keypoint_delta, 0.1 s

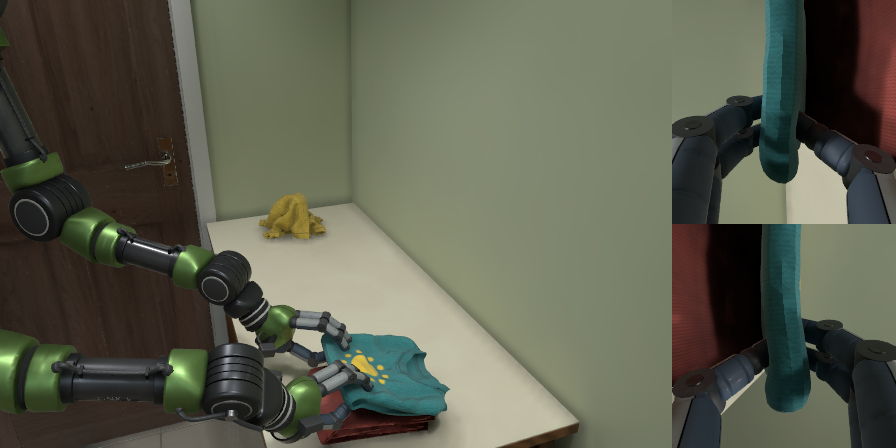R 23 559 640, 77 24 58, 19 -97 14, 3, tips 0 -8 143, 12 13 146, -12 13 146. L -4 560 753, 95 24 -18, -23 97 4, 4, tips 0 9 143, 12 -12 146, -12 -12 147. Base. Camera 649, -1 40 92, 100 2 0

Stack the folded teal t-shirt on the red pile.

R496501500501500499499509499t500507497i500492497m500493497 L497501500500499500499508500t500492497i500510496m500509497 B500500500
